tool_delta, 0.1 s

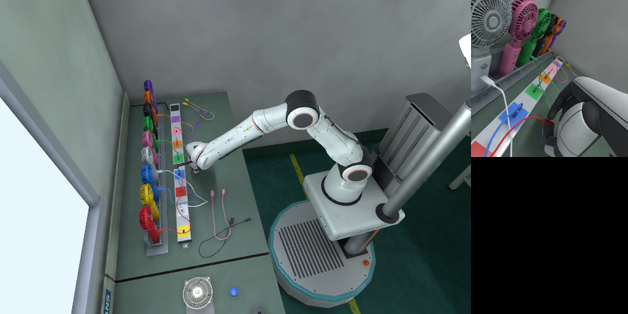R -210 1079 838, -10 99 7, -27 -9 96, 1, tips 25 50 155, 26 81 157, 9 62 97, -14 58 86, -31 57 78. Base. Camera 1137, -1 77 64, 100 1 0

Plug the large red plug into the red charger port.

R511506509501506513499t500502499i500498499m500500500r500500500l500500500 B500500500
